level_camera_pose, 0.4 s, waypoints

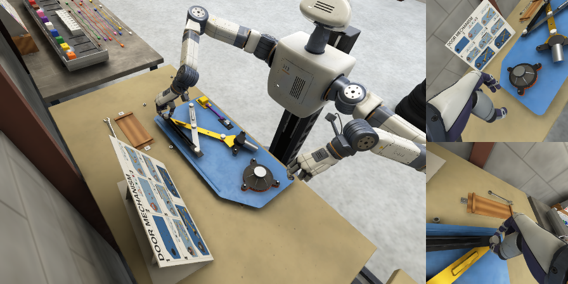R -170 762 778, 0 100 1, -99 0 -15, 7, tips 15 32 124, 16 62 125, 7 45 62, -10 43 56, -22 42 51. L 334 664 423, 0 100 0, 97 0 23, 47, tips 15 -16 124, 24 -78 125, 6 -78 125, -10 -41 66, -21 -39 60. Base. Camera 826, 5 77 63, 100 -6 0
R458691444500600501401500485007t500500500i500500500m500500500r500500500l500500500 L583666356500600500597500523047t500500500i500500500m500500500r500500500l500500500 B500500500

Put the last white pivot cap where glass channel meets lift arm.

R458691444500600501401500485006t500499500i500501500 L583666356500600500597500523046
